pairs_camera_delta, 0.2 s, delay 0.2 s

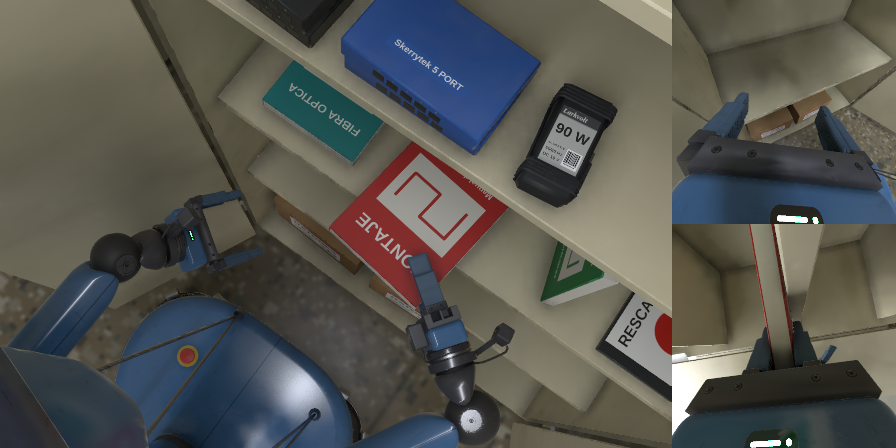R 118 60 1009, -31 -93 22, -1 23 97, 26. L -158 1 1182, 77 -22 60, 35 93 -11, 94. Camera 1870, 0 -22 -98

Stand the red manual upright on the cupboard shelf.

R: position x=-2 y=-27 z=-52 rotation rx=-6.1 ry=-4.7 rz=+9.5 grip=-26 | L: position x=+0 y=+0 z=+0
